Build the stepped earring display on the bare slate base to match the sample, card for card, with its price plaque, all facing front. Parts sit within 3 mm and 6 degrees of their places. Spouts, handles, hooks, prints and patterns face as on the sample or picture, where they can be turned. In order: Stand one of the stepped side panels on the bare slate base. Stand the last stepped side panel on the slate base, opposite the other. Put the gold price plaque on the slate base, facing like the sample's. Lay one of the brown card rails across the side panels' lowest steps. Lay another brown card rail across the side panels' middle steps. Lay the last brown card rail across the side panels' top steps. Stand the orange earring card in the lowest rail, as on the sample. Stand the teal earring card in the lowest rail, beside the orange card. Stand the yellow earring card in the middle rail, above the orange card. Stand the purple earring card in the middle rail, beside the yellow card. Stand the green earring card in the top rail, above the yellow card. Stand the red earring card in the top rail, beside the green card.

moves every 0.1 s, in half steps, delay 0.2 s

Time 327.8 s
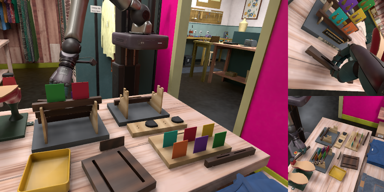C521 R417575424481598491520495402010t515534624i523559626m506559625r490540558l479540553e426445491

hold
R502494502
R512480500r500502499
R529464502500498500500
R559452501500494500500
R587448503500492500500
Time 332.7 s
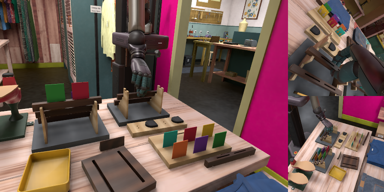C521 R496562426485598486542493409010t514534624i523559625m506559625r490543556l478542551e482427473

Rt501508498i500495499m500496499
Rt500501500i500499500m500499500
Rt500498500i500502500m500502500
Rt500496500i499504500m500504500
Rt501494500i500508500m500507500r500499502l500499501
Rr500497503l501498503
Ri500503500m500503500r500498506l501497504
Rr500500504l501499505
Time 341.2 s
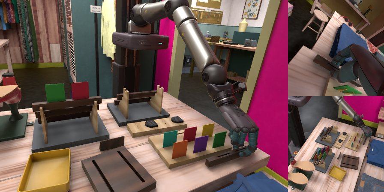C521 R573578364507599485539484409010t515533624i523558625m507558625r490542557l478541552e528479461

hold
R498494502
hold
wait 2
R496472503
R491446507
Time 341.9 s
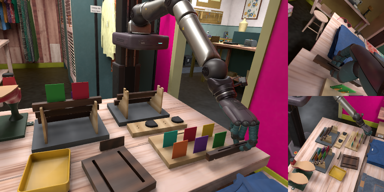C521 R573574365506599486539484409010t515533624i523558625m507558625r490543556l478541551e528474461

R471418523
R448408542500500502500
R424414562
R409430578503498504500
R398448588
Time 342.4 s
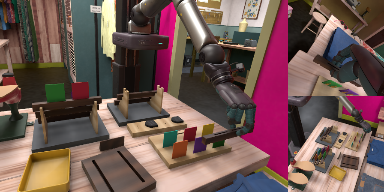C521 R568561369506599485539484409010t515533624i523558625m507558625r490543556l478541551e525461463

R392458591503498504500
R390466591
R390470591503498504500
R391472593
R391470593503498504500
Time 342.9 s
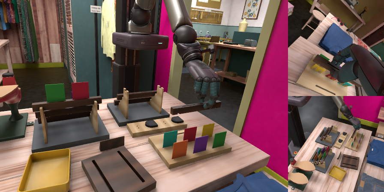C521 R546551387504599486540485410010t515533624i523558625m507558625r490543556l478541551e508437467

R391470593
R390472591503500504500
R392476589e402456549
R400482586503500504500
R412490574
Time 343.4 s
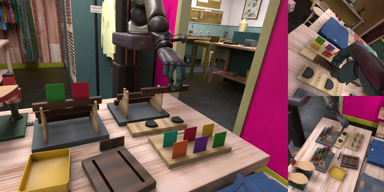C521 R523545406502599487541487410010t515533624i523558625m507558625r490543556l478541551e488423476

R428502561
R452514542
R473522524
R490520512
R497510505
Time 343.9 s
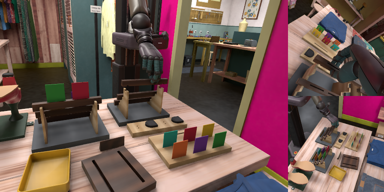C521 R507545419501599488541488410010t515533624i523558625m507558625r490543556l478541551e472418483

Rt503515496l500501500
hold
hold
R498500502
R501502504498498500500
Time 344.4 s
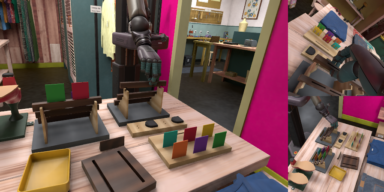C521 R506547419501599488541489410010t516533625i523558625m507558625r490543556l478542551e471420482

R501506506
R501508506
R499508504
R498508502
R498508502
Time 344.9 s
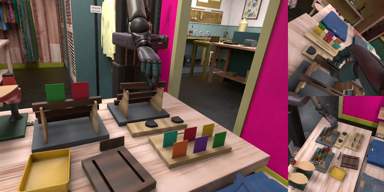C521 R506548420501599487542488410010t516533625i523558625m507558625r490543556l478542551e470420481

R498510502500500498500
R500512502501500496500
R498514500
R498510500
hold
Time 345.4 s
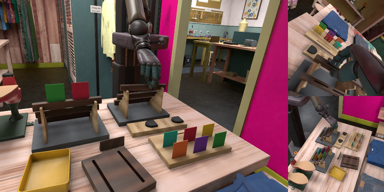C521 R506551420502599488542488410010t516533625i523558625m507558625r490543556l478542551e469422480

R500498502
hold
hold
hold
hold
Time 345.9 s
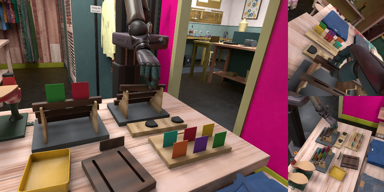C521 R506551420503599488542488410010t516533625i523558625m507558625r490543556l478542551e468423479

hold
R501496504
R501494504
Rt501515495
hold
hold
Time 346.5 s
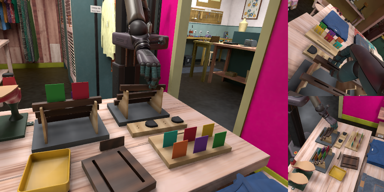C521 R506551420503599488542488410010t516533625i523558625m507558625r490543556l478542551e468423480

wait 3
R500498502
hold
hold
R500498500502498500500
R502500498506496499500
R500504498508496497500
R498508500508496497500
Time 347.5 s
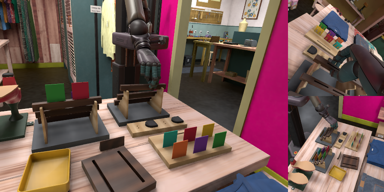C521 R506550420503599488542488410010t515533625i523558625m507558625r490543556l478542551e468423480

R498508502504498497500
hold
hold
hold
Rt501508498i500496499m500497499
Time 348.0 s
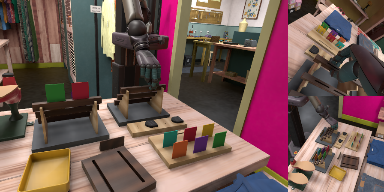C521 R507551419505600492544491411010t515533625i523558625m507558625r490543556l478542551e465424479

Rt500499500i500499500m500499500
Rt500498500i500502500m500502500
Rt500496500i500504500m500504500
Rt500494500i500508500m500508500r500499502l500499501
Rt500496500r500497503l501498505
Rr500498506l500499503
Rr500499504l501498505
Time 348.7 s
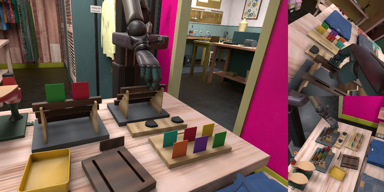C521 R507552420505600492544491411022t515527625i524564626m507564625r490542557l478541551e465425479

Rl501499504
Rt500501500r500500502l501499504
Rr500500502
Rr500500502
R498494502r500500502l500500501
R498488502r500500502
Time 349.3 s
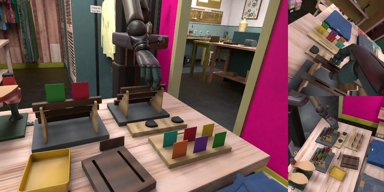C521 R507552419505600492544491411024t515527625i524567626m507567625r490540563l479539559e465424479

R498474502r500500502
R500460502
R500458502
hold
hold
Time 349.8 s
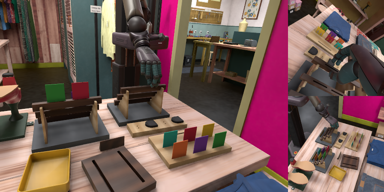C521 R507547419505600492544491411024t515527625i524567626m507567625r490540566l479539560e464422481

R500496502
hold
hold
R506486485t500505499i500498500m499498500
R513478466t500509498i499495499m499496499r500500498l500500498
R522486430t500504499i500498499m500499499r500500499l501500500
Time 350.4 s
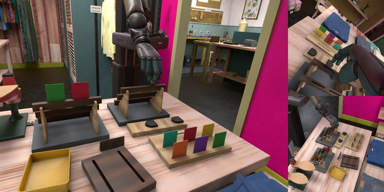C521 R507545419505600492544491411024t515527625i524567626m507567625r490540566l479539560e464420484

R530506404t500498500m500499500r500500501
R537522383499500504500i500501501r500500501l500500501
R542532374497502509500
R544534374494502515500
R544536374493504519500
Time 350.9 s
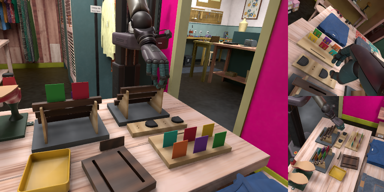C521 R512545402503600492544492411019t515530624i524564625m506564625r490540566l479539560e468425478

R544534374490504526500
R546534376488504530500
R547534380489504532500
R544534388488504530500
R538534403490504526500
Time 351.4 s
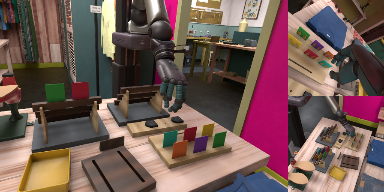C521 R521553375487598488543495410019t515530624i523564626m506564625r490540566l478539560e493438465

R529534425491502522500
R519534451492502515500
R510530474
R503520491
R500510498
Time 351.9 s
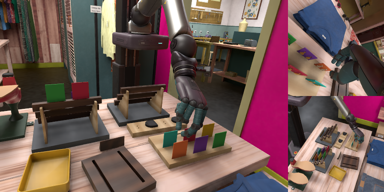C521 R527561357472594483542496409019t515530624i523564626m506564625r490540566l478539560e516458460

hold
hold
hold
hold
R498510500t500504500i500494499m500495500
R496520499
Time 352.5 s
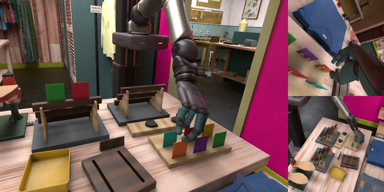C521 R527563356471594482542496409019t515530624i523564626m506564625r490540566l478539560e518462460

R496530499i500494500m500495500
R496528501t500503500i500496500m500495500
R498524502t500503500i500496500m500495500
R498514502t500503500i500495500m500495500
Rt500503500i500495500m500495500
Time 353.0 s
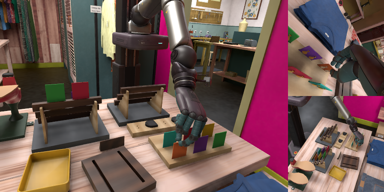C521 R527568356471594482542496409007t515534624i523556625m506557625r490540566l478539560e518465459

Rt500503500i500496500
Rt500504500
Rt500503499i500498499m500499499
Rt500507497i499496498m500497498r500500498l500500498
Rt501510496i498495498m500495497r500500497l501500497
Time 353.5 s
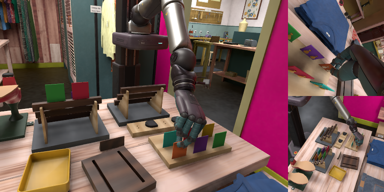C521 R527569356471594482542496409000t515537625i524552626m506552626r490540566l478539560e518467458

R500492502r500500497
R500480502t501510497i499494498r500500497l501501497
R500468502r500500497
R498464502r500500497l500500498
R498470502r500500497l500500498
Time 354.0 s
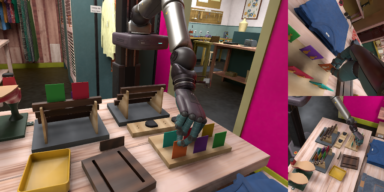C521 R527568356471594482542496409000t515538624i524551625m507551625r490540562l479540556e518466459

R498482502
Ri498495498r500501497l500501498
hold
hold
R497474507r500501499l500501499
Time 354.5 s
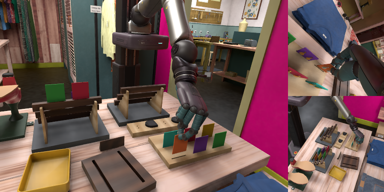C521 R527564356471594482542496409000t515538624i524551625m507551625r490540558l479540553e518462459

R492450515
R478428540
R463422566500500502500r499501499
R451426590
R443434604501500504500
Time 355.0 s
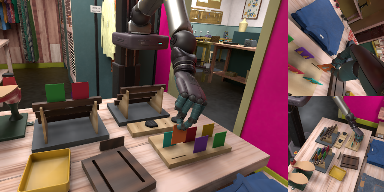C521 R525556359471594482542496409000t515538624i523551625m507551625r490542557l478542551e517455461

R440442612
R439448616501500504500
R437452617
R435454617
R435454617500500502500
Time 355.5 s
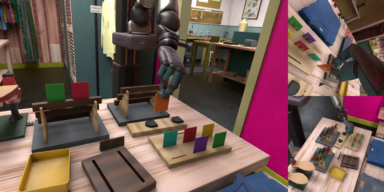C521 R513542381469593481542496409000t515538624i523551625m507551625r490542556l478542551e515432474

R435454617501500504500
R435454617
R437456617
R435466619500502502500
R435482617501502504500
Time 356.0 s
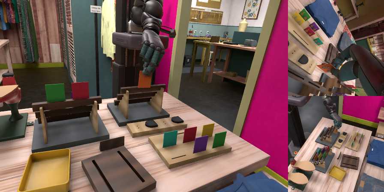C521 R499533405467592481542496409000t515538624i523551625m507551625r490542556l478542551e508415489

R442518610
R447556595
R462588568
R476604540
R489602520
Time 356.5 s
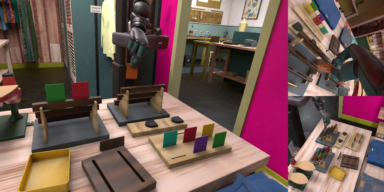C521 R487535428465592481542497409000t515538624i523551625m507551625r490542556l478542551e503408500

R495590509
R497568505
R498546502
R498526502
hold
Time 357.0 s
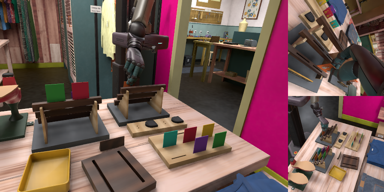C521 R484554431465592482541498409000t515538624i523551625m507551625r490542556l478542551e508421482

hold
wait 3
R500502502498498498500
R500504502
R498506502
R498508502
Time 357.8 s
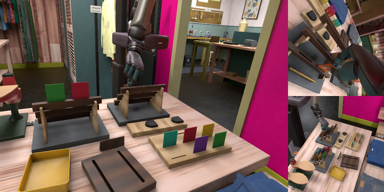C521 R485556431465592481542497409000t515538624i523551625m507551625r490542556l478542551e509424479

R498508502t502510497i499496498m499495498r500501500
R498510500504500497500
R495508497509500495500
R493508495511502494500
R491506497509500493500
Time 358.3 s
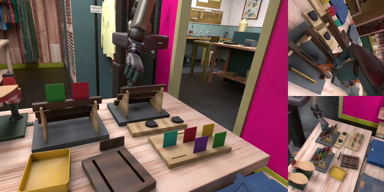C521 R485558431466592481542497409000t516539624i523551625m506551625r490543556l478542551e509426477

R494506499
R496502501503500495500
hold
hold
hold
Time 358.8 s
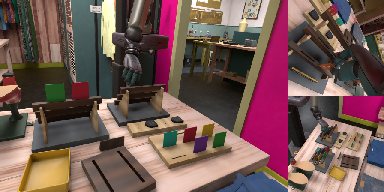C521 R484560431470594486542500409000t516539624i523551625m506551625r490543556l478542551e503425476

Rt501507498i499496499m500496499
Rt500502499i500499499m500499499
Rt500499500i500501500m500501500
Rt500497500i500503500m500503500
Rt500495500i500505500m500505500
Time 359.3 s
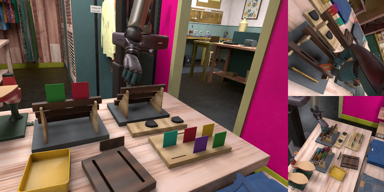C521 R484560431470595487542501409000t516538624i524552625m506551625r490543556l478542551e503425476

Rt500493500i500508500m500509500r500499502l500499501
Rt500497500r500498506l501498505
Rm500504500r500499504l500499504
hold
R499498504r500500502l500500502
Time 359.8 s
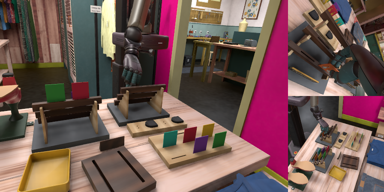C521 R484560431470595487542501409014t515532624i524560625m506561625r490541560l478540554e503425476

hold
R497492507r500500502
R497484507r500500502l501500502
R497466507r500500502
R499452504r500500502
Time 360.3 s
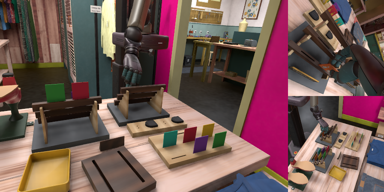C521 R484559431470595487542501409014t516532624i524561625m506561625r490541563l478540557e502425476

R498458502l500499501
R498476502r500499501
Rr500499501
hold
hold
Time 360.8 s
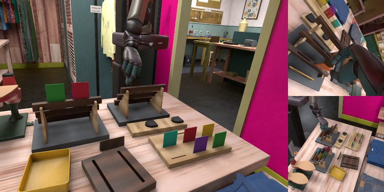C521 R483552432470595487542501409014t516532624i524561625m506561625r490541565l478539559e501418482

hold
R500476500t499497500i500503500m500503500
R505454493
R518438471498500500500
R534438444
R550458416498500500500
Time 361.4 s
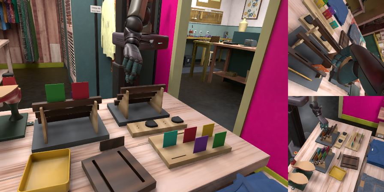C521 R484548431470595487542500409019t515530624i524563625m506564625r490540566l478539559e500416485

R560480400498500500500
R565504393
R565516391496500501500
R565522391
R565524393496500499500
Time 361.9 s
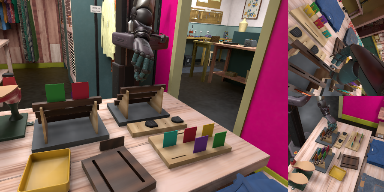C521 R495542412470594486542500409020t515529624i524564625m506564625r490540566l478539559e503415487

R565524393496500499500
R565526393
R565528391496498499500
R563532394
R558536402496500499500
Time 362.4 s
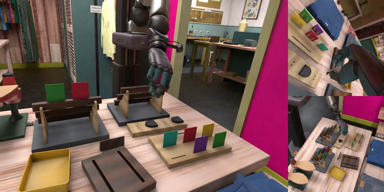C521 R509548389470594484542498409020t515529624i524564625m506564625r490540566l478539559e512428476

R552542413496500501500
R541548435
R528550455
R513546476
R504536489
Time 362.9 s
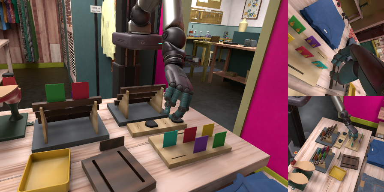C521 R521557370470594483542497409020t515529624i524564625m506564625r490540566l478539559e517444466

R500522498498500498500
hold
hold
hold
R498510502t500504500i500495500m500495500
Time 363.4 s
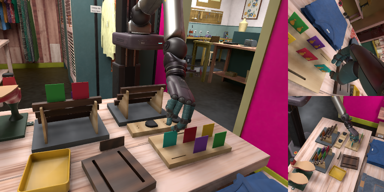C521 R522563368471594482542496409020t515529624i524564625m506564625r490540566l478539559e519452463

R498520502
R498530502t500504500i500495500m500495500
R500530502t500503500i500495500m500495500
R500524502t500503500i500495500m500495500
R500514502t500503500i500494500m500495500
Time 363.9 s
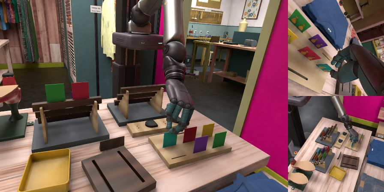C521 R522566368471594482542495409010t515533624i524559626m506559625r490540566l478539559e520454463

Rt500504501i500494500m500495500
R498502502m500496500
Rt500505500
Rt501504498i499497499m500498499
Rt501508497i499495498m499496498r500500498l501501498
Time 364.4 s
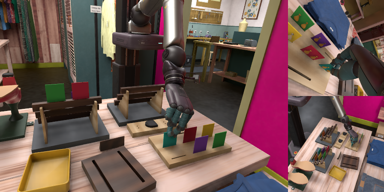C521 R522569368471594482542495409000t515537625i524552626m507552626r490540566l478539559e520457462

Rt501512495i498493497m499494496r500500497
Rm499495497r500500497l501501497
R498496502t501512496r500500497
R498486502m500495498r500500497l500500498
R498474500i498493498r500500497l500500498
